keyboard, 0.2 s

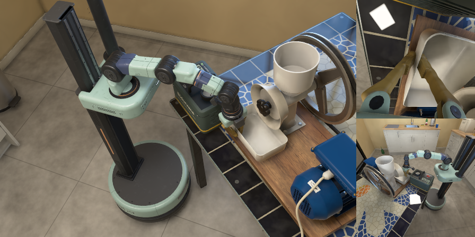R 58 1114 768, 10 99 4, 88 -11 46, 2. Camera 1174, -11 79 60, 99 13 0

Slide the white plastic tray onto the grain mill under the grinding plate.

> i1 z36
